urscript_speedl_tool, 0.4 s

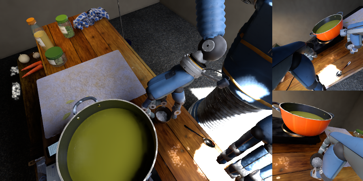R 73 592 282, -1 96 -27, -100 -2 -2, 42, tips 27 26 198, 28 117 190, 11 72 101, -18 69 91. L 295 459 120, 0 100 0, 87 0 50, 154, tips 27 17 196, 37 -167 198, 7 -168 200, -22 -169 194. Camera 649, -5 82 57, 100 6 0

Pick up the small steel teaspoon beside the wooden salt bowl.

speedl(in_tool([-0.045, -0.014, -0.014, 0.03, -0.48, -0.52]), a=5) # right
rq_move(210) # right
set_thumb([0.000, 0.000, 0.000]) # right
set_index([0.000, 0.000, 0.000]) # right
set_middle([0.000, 0.000, 0.000]) # right
set_ring([0.000, 0.000, 0.000]) # right
speedl(in_tool([0.000, -0.001, 0.001, 0.00, 0.00, 0.00]), a=5) # left
rq_move(0) # left
set_thumb([0.000, 0.000, 0.000]) # left
set_index([0.000, 0.000, 0.000]) # left
set_middle([0.000, 0.000, 0.000]) # left
set_ring([0.000, 0.000, 0.000]) # left
